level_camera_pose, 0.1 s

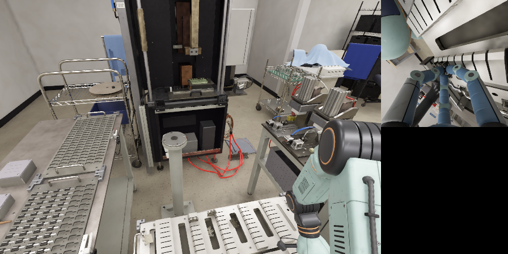R 400 710 205, 15 73 -66, 76 35 55, 7, tips 0 -10 147, 12 6 148, -10 5 148. Base. Camera 1550, 0 54 84, 100 0 0
R600677301515573434576535555007t500500500i500500500m500500500 B500500500

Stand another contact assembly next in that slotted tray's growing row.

R600678301515573434576535555000t500504498i492495496m506498497
